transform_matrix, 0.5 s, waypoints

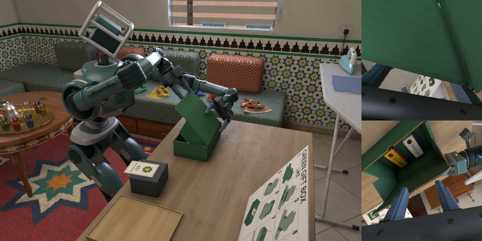R 410 48 241, 65 -2 -76, 28 93 22, 51. L 549 59 113, -18 -94 -28, 59 13 -80, 104. Base. Camera 837 -1051 725, -34 82 -47, 93 37 -2
right matrix: -0.704 0.281 0.652 0.410 0.358 0.934 -0.016 0.048 -0.613 0.222 -0.758 0.241; gripper: 0.051
left matrix: -0.785 0.593 -0.178 0.549 0.308 0.125 -0.943 0.059 -0.537 -0.795 -0.281 0.113; gripper: 0.104
base: 0.000 0.000 0.000

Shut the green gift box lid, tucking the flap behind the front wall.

right matrix: -0.700 0.286 0.654 0.407 0.363 0.932 -0.018 0.049 -0.615 0.225 -0.756 0.195; gripper: 0.050
left matrix: -0.788 0.586 -0.189 0.547 0.315 0.119 -0.942 0.059 -0.530 -0.801 -0.278 0.112
base: 0.000 0.000 0.001
